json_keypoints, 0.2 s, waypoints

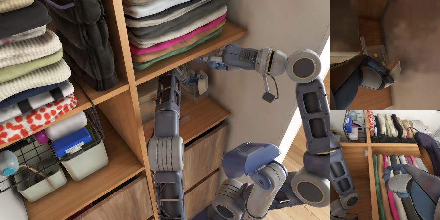R 370 -144 405, 83 5 -55, 34 74 58, 0, tips 28 65 79, 24 92 102, 4 34 53, -8 32 49. L 590 -301 150, -34 -86 -37, -73 0 68, 0, tips 12 -32 104, 18 -44 106, 4 -42 103, -10 -44 101. Camera -35 292 804, 60 -39 -70, -58 -81 -5
{"right": {"points": [269.7, -150.6, 471.5, 366.3, -151.9, 399.5, 373.0, -137.1, 411.2], "thumb": [27.6, 65.4, 79.4], "index": [24.0, 92.0, 101.6], "middle": [4.3, 33.6, 53.5], "ring": [-8.2, 31.8, 49.3]}, "left": {"points": [630.7, -197.8, 194.8, 582.3, -301.4, 157.2, 596.9, -301.4, 143.6], "thumb": [12.3, -32.2, 103.8], "index": [17.8, -43.6, 105.7], "middle": [3.5, -41.9, 103.4], "ring": [-10.0, -43.8, 100.6]}}

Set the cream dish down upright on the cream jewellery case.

{"right": {"points": [269.2, -150.4, 471.6, 365.8, -151.7, 399.7, 372.6, -136.9, 411.3], "thumb": [27.7, 65.5, 79.8], "index": [24.3, 92.6, 101.6], "middle": [4.3, 33.6, 53.4], "ring": [-8.0, 31.9, 49.5]}, "left": {"points": [542.1, -198.3, 223.6, 515.2, -300.9, 166.6, 531.3, -297.0, 155.5], "thumb": [14.3, -61.1, 88.8], "index": [15.0, -21.6, 94.1], "middle": [4.4, -37.2, 100.5], "ring": [-9.8, -40.1, 99.0]}}
